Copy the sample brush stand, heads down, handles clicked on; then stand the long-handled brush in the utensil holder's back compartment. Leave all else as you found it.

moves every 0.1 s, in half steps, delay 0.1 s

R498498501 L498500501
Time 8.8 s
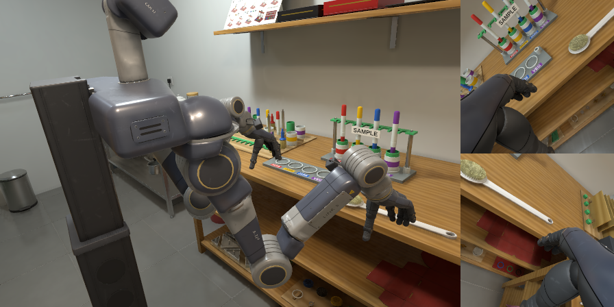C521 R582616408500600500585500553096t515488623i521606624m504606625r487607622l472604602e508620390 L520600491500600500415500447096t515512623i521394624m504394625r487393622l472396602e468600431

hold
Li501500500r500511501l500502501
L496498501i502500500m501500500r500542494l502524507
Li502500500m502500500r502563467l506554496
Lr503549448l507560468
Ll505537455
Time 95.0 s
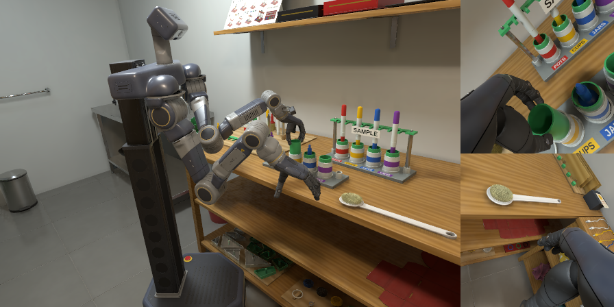C521 R539616458500600500600500491096t515488623i521606624m504606625r487607622l472604602e470620488 L562615572501600500413501450043t515483625i524426625m506426625r490457556l478458551e469594541

L499536503
L499526503
L497516503
hold
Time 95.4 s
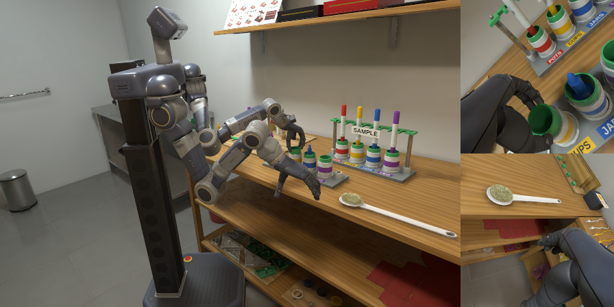C521 R539616458500600500600500491096t515488623i521606624m504606625r487607622l472604602e470620488 L562622572501600500413501450043t515483625i524426625m506426625r490457556l478458551e467596542

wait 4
L499498503
hold
hold
L499498503t501486498i499507499m500507498
Lt500495500i500502500m500502500
L497496503t500501500i500499500m500499500
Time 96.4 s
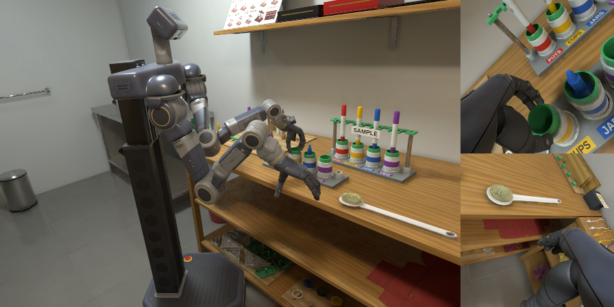C521 R539616458500600500600500491096t515488623i521606624m504606625r487607622l472604602e470620488 L562622573501600500413501450044t515484625i524425625m506426625r490457556l478458551e467596542

Lt500502500i500498500m500498500
Lt500503500i500497500m500497500
L499494503t500504500i500496500m500496500
L496474506t500508500i500491500m500491500r500502504l501502502
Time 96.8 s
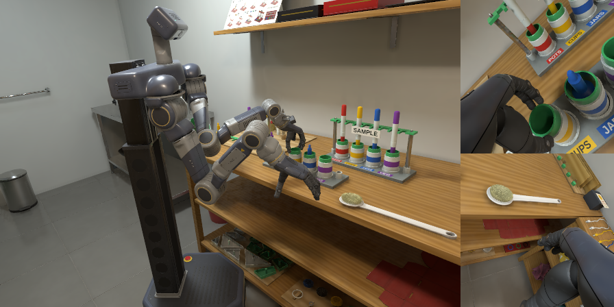C521 R539616458500600500600500491096t515488623i521606624m504606625r487607622l472604602e470620488 L562622573501600500413501450051t515487625i524422625m506422626r490457556l478458551e467596542

L488456514t500506500r500501503l501502505
L467456542500496500500t500503500i499495500r500502507l501502505
L447466570500492500500r500501504l500501502e496498499
L435478586500486500500r500500503l500500502e492504502
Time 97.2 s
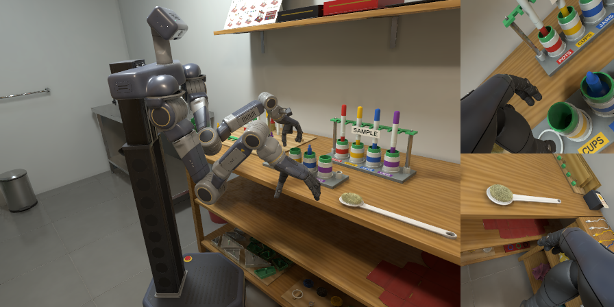C521 R539616458500600500600500491096t515488623i521606624m504606625r487607622l472604602e469620488 L556613581501600500415501447063t515493625i524414626m506415626r490459562l479461556e467594541

L434486589500480500500r500500502l500500502e497508505
L434490589500474500500r500500502e502508506
L433490591501468502500r500500502l500500502
L433488591501466502500r500500502
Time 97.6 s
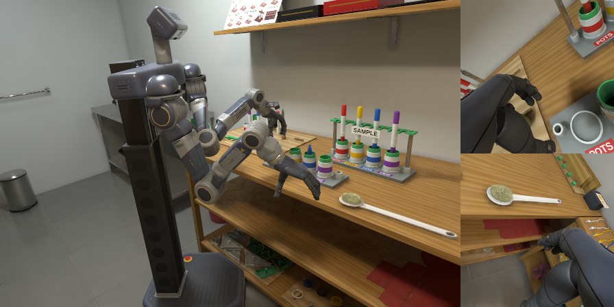C521 R539616458500600500600500491096t515488623i521606624m504606625r487607622l472604602e470620488 L542610601501600500427501432063t515493625i523414626m506414626r490459565l478461558e467596542

L432488589500466500500
L434488589500466500500r500501501
L434488589501466502500e541492510
L434488589501466502500e550490513
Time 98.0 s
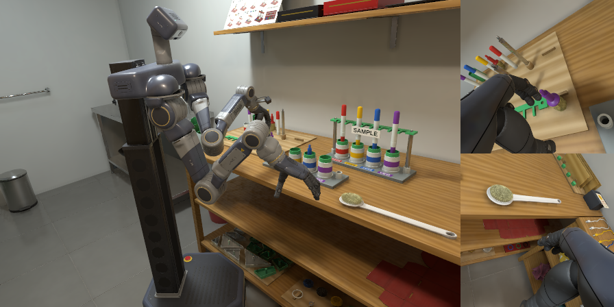C521 R539616458500600500600500491096t515488623i521606624m504606625r487607622l472604602e470620488 L528608620501600500447501415063t515493625i523414626m506414626r490460566l478461559e474596545

L434490589500466500500e560492523
L432490589500466500500e567492531
L432488589500466500500e574488541
L432488589500466500500e580486552
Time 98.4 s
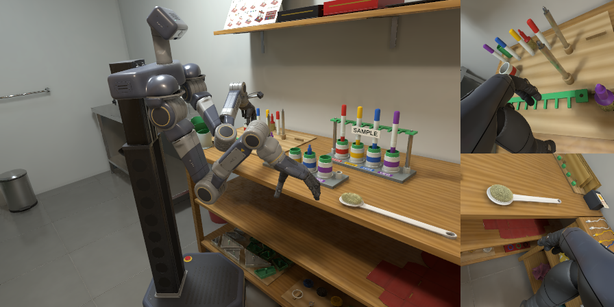C521 R539616458500600500600500491096t515488623i521606624m504606625r487607622l472604602e470620488 L513605640501600500470500405063t515493625i523414626m506414626r490460566l478461559e489593551

L434488589501466502500e580486565
L434488589501466502500e579484575
L433490591502466499500e574480585
L433490591502466499500
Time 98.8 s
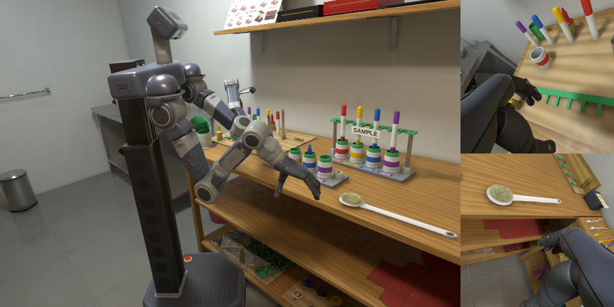C521 R539616458500600500600500491096t515488623i521606624m504606625r487607622l472604602e469620488 L499603659501600500495500400063t515493625i523414626m506414626r490460566l478461559e507589568

L432488589500466500500
L431488587500466500500
L431488587501468502500
L432492589501472502500
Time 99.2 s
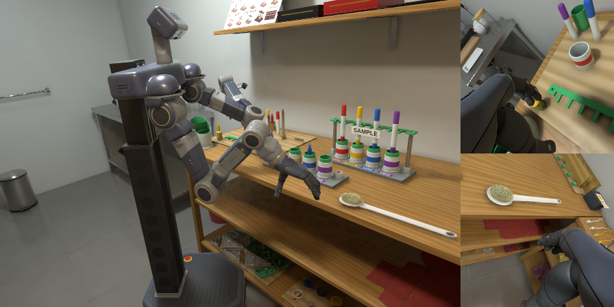C521 R539616459500600500600500491096t515488623i521606624m504606625r487607622l472604602e469620488 L485601679500600500520500402063t515493625i523414626m506414626r490460566l478461559e518584592

L432496589502476499500
L436512582502482499500e498486593
L445526570502488499500
L464538543
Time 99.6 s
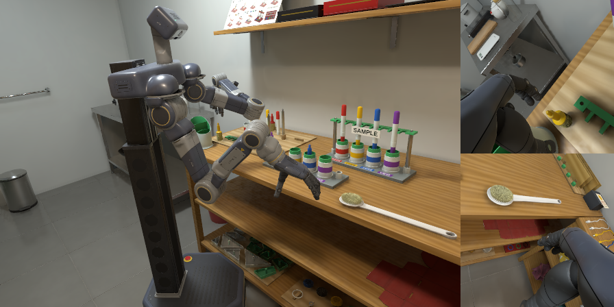C521 R539616459500600500600500491096t515488623i521606624m504606625r487607622l472604602e469619488 L472603697500600500534500406063t515493625i523414626m506414626r490460566l478461559e518581613

L482542516
L494526502
hold
hold
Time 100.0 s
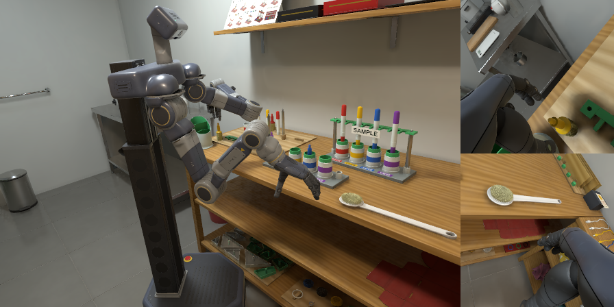C521 R539616459500600500600500491096t515488623i521606624m504606625r487607622l472604602e469619488 L470609699500600500534500406063t515493625i523414626m506414626r490460566l478461559e517584614

hold
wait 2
L499500498
hold
hold
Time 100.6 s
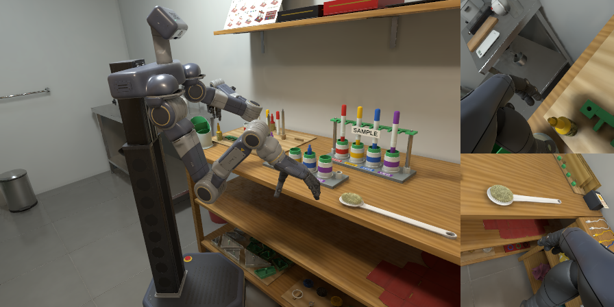C521 R539616459500600500600500491096t515488623i521606624m504606625r487607622l472604602e469619488 L470609699500600500534500406063t515493625i523414626m506414626r490460566l478461559e517584614

hold
L494518502t500493500i500508500m500509500
L492536507t500490500i500511500m500512500
L492548507t500490500i500511500m500512500
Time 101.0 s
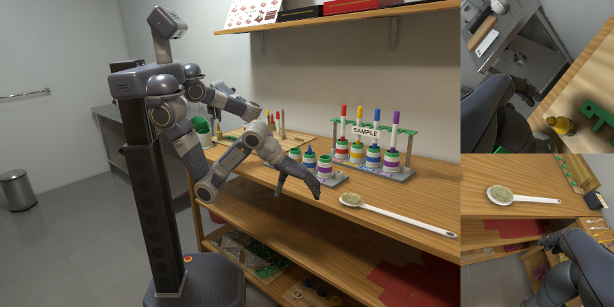C521 R539616459500600500600500491096t515488623i521606624m504606625r487607622l472604602e469619488 L470613700500600500534500406051t515487625i523421626m506422626r490460566l478461559e515586614

L494550502500498500500t500490500i500505500m500506500
L497542499t500497500i500505500m500504500
L499530498t500496500e496510489
L499516498t500497499m500503499
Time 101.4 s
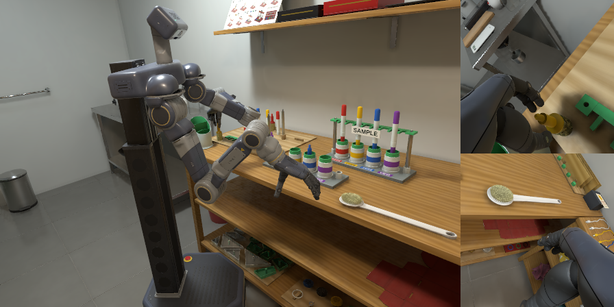C521 R539616459500600500600500491096t515488623i521606624m504606625r487607622l472604602e469620488 L469622700500600500535500406036t515480625i523429626m506429626r490460566l478461559e513591611

Lt501491498i500505499m500505498r500500498l501500499
Lt500499500i500501500m500499500r499500500l501500501
Li500499500m500498501r500500501
Lt500499501i500503500m500503501r500500501l500500501
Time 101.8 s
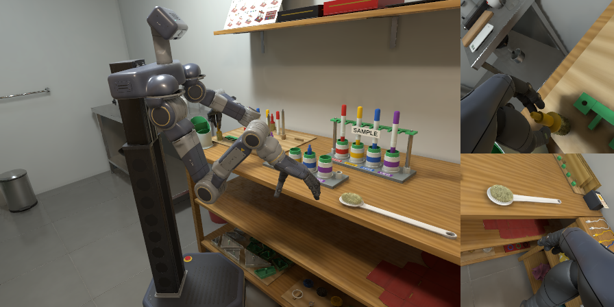C521 R539616459500600500600500491096t515488623i521606624m504606625r487607622l472604602e470620488 L469623700500600500535500406030t515476624i523431625m506430625r490460566l479461560e513591611

Lt500495500i500505500
Lt500494500m500506500
Lt500494500i500505500m500505500
Li500505500m500505500
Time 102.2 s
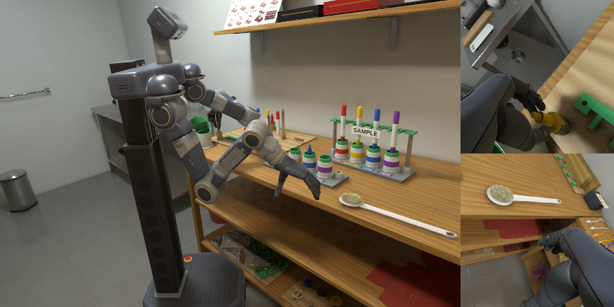C521 R539616459500600500600500491096t515488623i521606624m504606625r487607622l472604602e470620488 L469623700500600500535500406019t515470625i523436625m506437626r490460566l479461560e513591611

Lt500495500i500505500m500506500
Lt500495500i500505500m500506500
Lt500500499i500501500m500506500
Lt500494498i500503499m500502498
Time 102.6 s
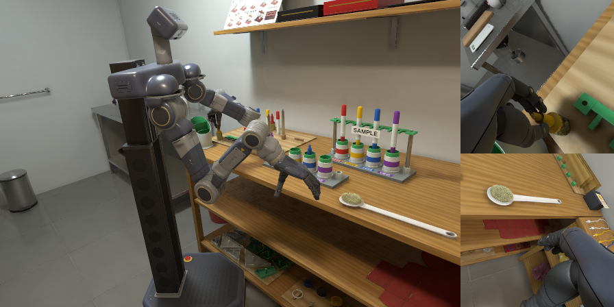C521 R539616459500600500600500491096t515488623i521606624m504606625r487607622l472604602e470620488 L469623700500600500535500406012t515468625i524440626m506442626r490460566l479461560e513591611

Lt501486496i499506498m500504497r500500497l500500498
Lt501483495i499507498m500505497l501500497
Lm499506497r500500497
L499496498i498508497m499507497r500500497l501499497
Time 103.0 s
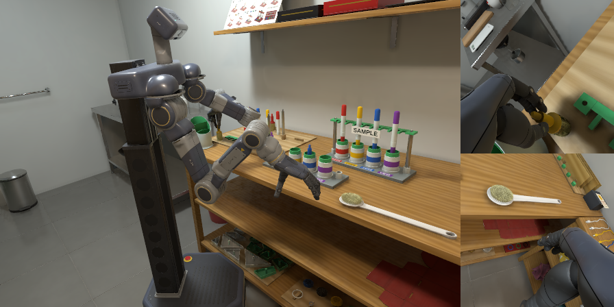C521 R539616459500600500600500491096t515488623i521606624m504606625r487607622l472604602e470620488 L469623700500600500535500406010t515466624i524440626m506442625r490460563l479461557e513591611

L507480489t502485495r500500497
L517462474500502500500t502485495i498509497m500507497r500500497l500500498
L536460448500506500500t502484495r500500497l500500498
L552466427500510500500l500500498
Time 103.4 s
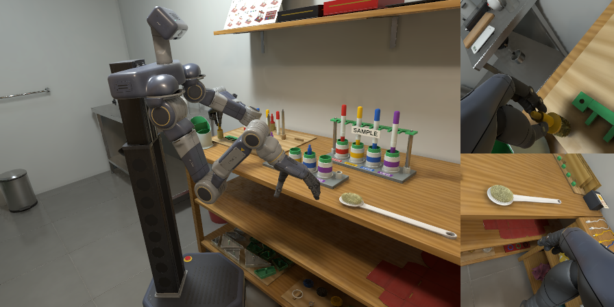C521 R539616459500600500600500491096t515488623i521606624m504606625r487607622l472604602e470620488 L474617694500600500533500406009t515466624i524440626m506443625r490460560l479460554e515589605

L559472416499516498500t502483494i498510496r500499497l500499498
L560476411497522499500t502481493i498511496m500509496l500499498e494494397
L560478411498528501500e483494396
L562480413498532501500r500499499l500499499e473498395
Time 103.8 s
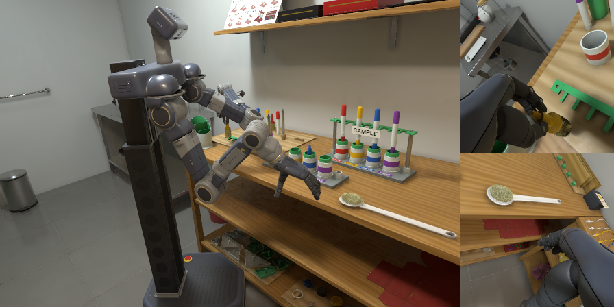C521 R539616459500600500600500491096t515488623i521606624m504606625r487607622l472604602e469620488 L487611675500600500518500402009t515465624i524440625m506443625r490459557l478459552e513589582

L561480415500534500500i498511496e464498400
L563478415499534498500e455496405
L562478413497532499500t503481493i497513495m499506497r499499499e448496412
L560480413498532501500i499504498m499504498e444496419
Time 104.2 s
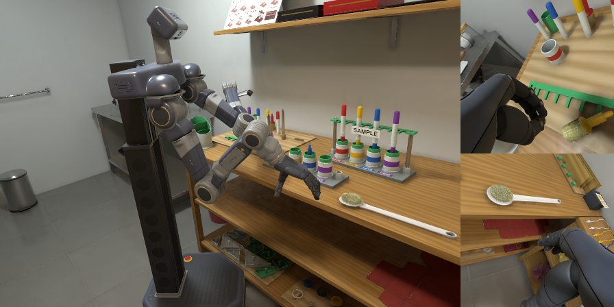C521 R539616458500600500600500491096t515488623i521606624m504606625r487607622l472604602e469619488 L501607656500600500493500400000t515455621i523447623m506448623r490458556l478458551e503588561

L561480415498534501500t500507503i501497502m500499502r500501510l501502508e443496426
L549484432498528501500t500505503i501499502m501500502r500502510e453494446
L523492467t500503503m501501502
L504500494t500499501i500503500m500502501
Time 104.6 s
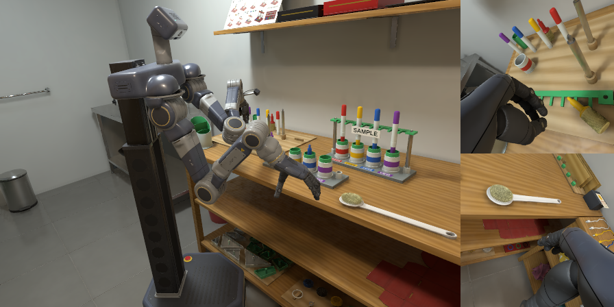C521 R539616458500600500600500491096t515488623i521606624m504606625r487607622l472604602e470620488 L511604642499600500475500403000t515460624i524445625m506448625r490460566l479461559e493588550

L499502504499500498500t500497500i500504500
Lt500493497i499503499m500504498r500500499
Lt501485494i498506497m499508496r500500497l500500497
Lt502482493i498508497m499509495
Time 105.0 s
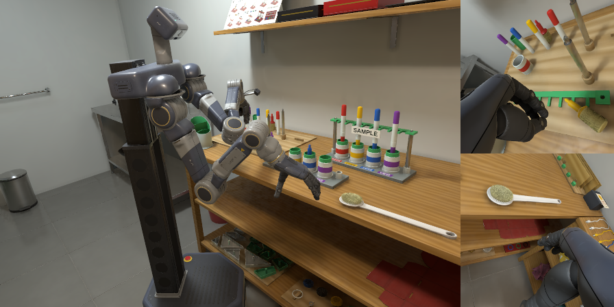C521 R539616458500600500600500491096t515488623i521606624m504606625r487607622l472604602e470620488 L511604642500600500475500403000t515457623i523448625m506450625r490460565l479460558e493588550

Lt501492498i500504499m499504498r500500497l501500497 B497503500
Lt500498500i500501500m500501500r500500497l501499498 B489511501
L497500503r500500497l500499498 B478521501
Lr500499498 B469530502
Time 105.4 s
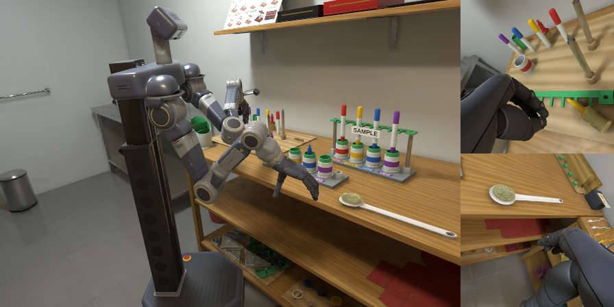C521 R536617462499600501600501491096t515488623i521606624m504606625r487607622l472604602e465620493 L508604646500600501475501403000t515457624i523448625m506450625r490460561l479460555e489588555

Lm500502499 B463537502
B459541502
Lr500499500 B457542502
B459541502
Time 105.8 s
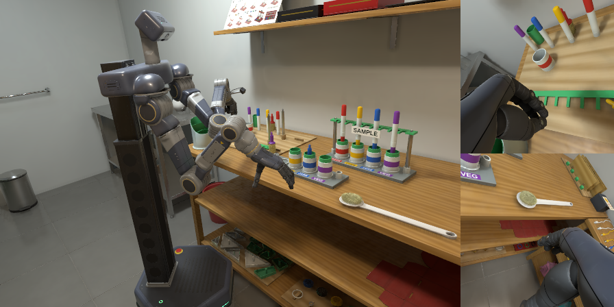C521 R519616483500600500600500492096t515488623i521606624m504606625r487607622l472604602e450620512 L490604667500600500476500403000t515457624i523448625m506450625r490459560l479459554e473588574

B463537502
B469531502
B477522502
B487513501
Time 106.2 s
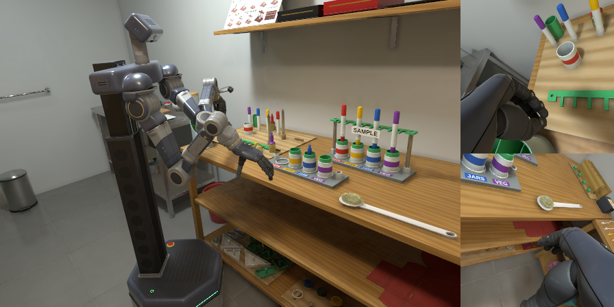C521 R507615500500600500600500492096t515488623i521606624m504606625r487607622l472604602e438620527 L476604683500600500476500403000t515457624i523448625m506450625r490459560l479459554e460588590

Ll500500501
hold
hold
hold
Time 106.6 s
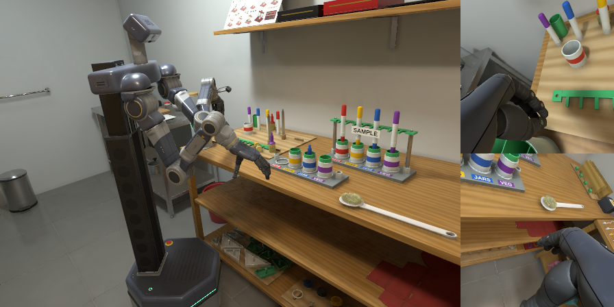C521 R507617499500600500600500492096t515488623i521606624m504606625r487607622l472604602e437620528 L477604683500600500476500403000t515457624i523448625m506450625r490459560l478459555e459588591

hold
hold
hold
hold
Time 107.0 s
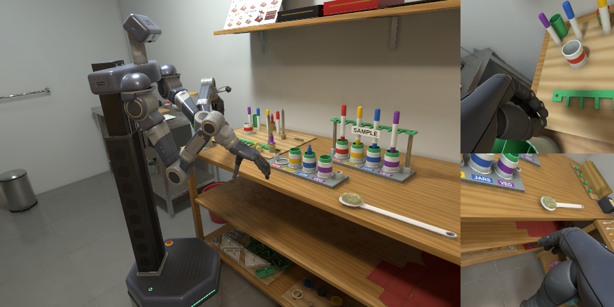C521 R506616500500600500600500492096t515488623i521606624m504606625r487607622l472604602e437620529 L476604683500600500476500403000t515457624i523448625m506450625r490459560l478459555e459588591

hold
hold
L517504488499504498500t500498499i500501500m500501499r500500501
L538510475500510494500t500505500i501494500m500494500r500500502l501501501
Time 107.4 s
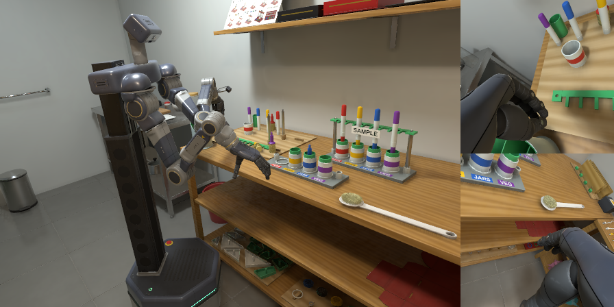C521 R506616500500600500600500492096t515488623i521606624m504606625r487607622l472604602e437620529 L477604682501600500475500403000t515457624i523448625m506450625r490459560l478459555e458588590

L547512470499520490500t500515500i501486500m500484500r500501504l500500502
L544510473498528486500t500519500i500483500m500481500r500501505l500500502
L539510477497530484500r500501503l500500502
L534510481497530484500r500500502
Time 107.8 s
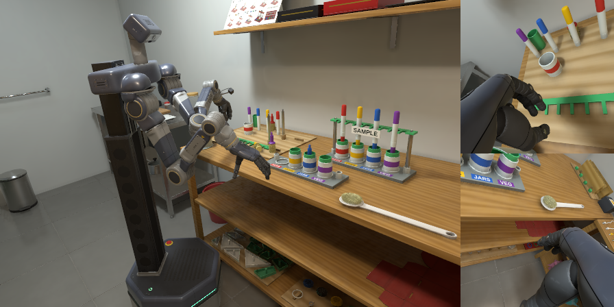C521 R506616500500600500600500492096t515488623i521606624m504606625r487607622l472604602e437620529 L488607676510600498458502409028t515475624i524431625m506431625r490460565l478460558e453590588

L532508481495532485500l500500501
L530508482495532485500l500500501
L532508481493532485500
L532508481493532485500l501501501
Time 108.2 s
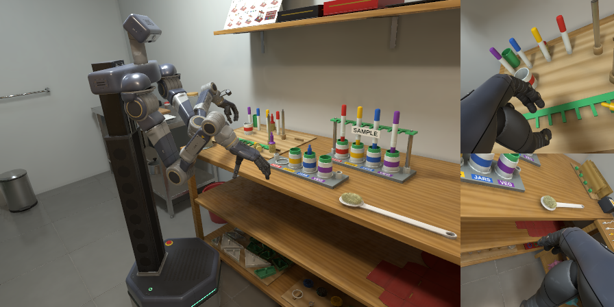C521 R506616500500600500600500492096t515488623i521606624m504606625r487607622l472604602e437620529 L496609671519598490437504422033t515477624i524430625m506429625r490460566l478460559e453593590

L532508483491532486500e520504517
L532508483491532486500e523500520
L532510483489530487500
L532510483489530487500
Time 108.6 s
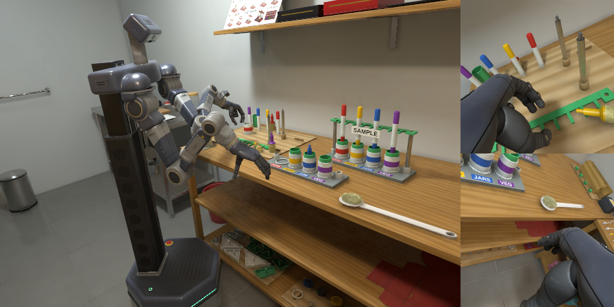C521 R506616500500600500600500492096t515488623i521606624m504606625r487607622l472604602e436620529 L503611666525594479421507439033t515477624i524430625m506429625r490460566l479461559e457593594

L532510483487532487500
L532510483488532489500
L534512483488532489500
L534514483486532490500
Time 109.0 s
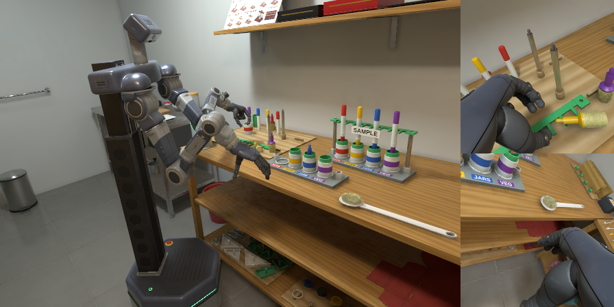C521 R506616500500600500600500492096t515488623i521606624m504606625r487607622l472604602e436620529 L511613662525590464409509459033t515477624i524430625m506429625r490460566l479461559e463595601

L532516483484530490500
L532520483485530492500
L536530482487528494500e521498527
L538540481489526493500
